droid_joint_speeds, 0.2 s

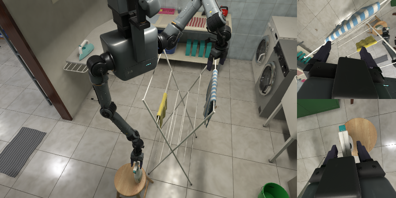R joints 4 8 -48 43 24 -39 78, 344 -240 696, 32 -33 -89, -72 -70 0, 62. L joints 2 134 12 125 -70 43 136, 348 387 1429, 0 0 -100, 0 -100 0, 94. Torso joints 659. Base. Camera 944 -405 2160, -59 31 -74, 51 86 -5

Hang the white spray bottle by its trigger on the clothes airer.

[0.00, 0.00, 0.00, -0.01, 0.00, 0.01, 0.00, 0.76, 0.00, 0.00, 0.00, 0.00, 0.00, 0.00, 0.00, 0.00, 0.000, 0.000, 0.000, 0.00]
